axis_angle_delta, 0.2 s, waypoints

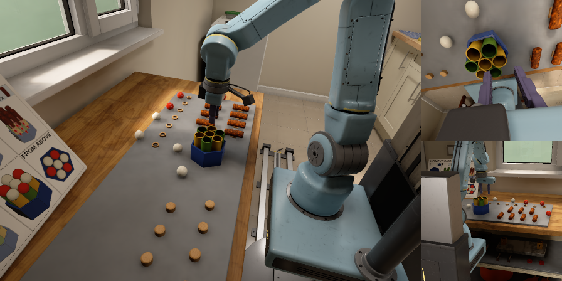R 399 -16 143, 2 1 -100, 0 -100 -1, 36. Base. Camera 290 568 495, 15 -80 -59, -97 -24 8

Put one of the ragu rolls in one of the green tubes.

position: 0.0 0.1 0.0; rotation: -0.96 0.04 -0.29 0.1
base: 0.0 2.5 0.0
